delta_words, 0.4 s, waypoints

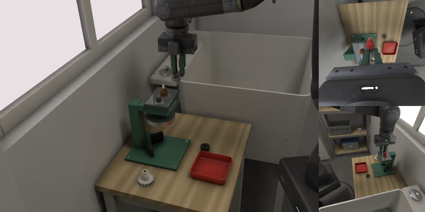R 28 482 974, 0 100 0, 94 0 -33, 13. Camera 761, -4 53 85, 100 7 0

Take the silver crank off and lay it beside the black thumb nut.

R right 100 down 116 near 31 cw 1 close 13
